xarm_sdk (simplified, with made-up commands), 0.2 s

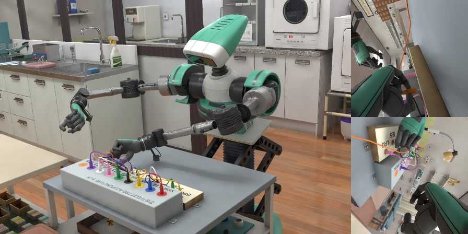R 704 -350 175, 90 0 -43, 0 100 -1, 12, tips 17 27 107, 18 66 107, 6 43 74, -10 40 66, -22 39 59. L 633 -160 54, 93 10 -36, -16 98 -14, 0, tips 15 -35 107, 19 -56 108, 6 -45 62, -10 -44 56, -22 -42 50. Base. Camera 1573 1043 676, -71 -64 -28, -66 75 -5
right.set_servo_cartesian([703.9, -350.3, 174.7, -179.0, 64.7, -179.0])
right.set_gripper_position(109)
right.move_thumb(17.2, 27.4, 106.8)
right.move_index(17.5, 66.1, 107.5)
right.move_middle(6.3, 43.3, 74.3)
right.move_ring(-10.0, 40.1, 65.9)
right.move_little(-21.6, 39.0, 59.2)
left.set_servo_cartesian([632.7, -159.5, 54.2, -158.8, 67.1, -150.7])
left.set_gripper_position(3)
left.move_thumb(15.2, -35.2, 106.5)
left.move_index(18.5, -56.2, 107.9)
left.move_middle(6.2, -45.0, 62.4)
left.move_ring(-10.3, -43.6, 55.6)
left.move_little(-21.9, -41.8, 50.4)
base.move(0.0, 0.0, 0.0)

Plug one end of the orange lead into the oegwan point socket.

right.set_servo_cartesian([703.7, -350.4, 174.6, -179.0, 64.6, -179.0])
right.set_gripper_position(107)
right.move_thumb(17.2, 27.6, 106.8)
right.move_index(17.5, 66.7, 107.6)
right.move_middle(6.3, 43.3, 74.4)
right.move_ring(-10.1, 40.1, 65.5)
right.move_little(-21.0, 39.0, 58.6)
left.set_servo_cartesian([632.7, -158.6, 52.3, -158.9, 67.1, -150.9])
left.set_gripper_position(0)
left.move_thumb(17.1, -43.0, 102.8)
left.move_index(19.8, -50.4, 104.7)
left.move_middle(6.2, -45.0, 62.3)
left.move_ring(-10.4, -43.8, 55.2)
left.move_little(-21.4, -41.6, 50.8)
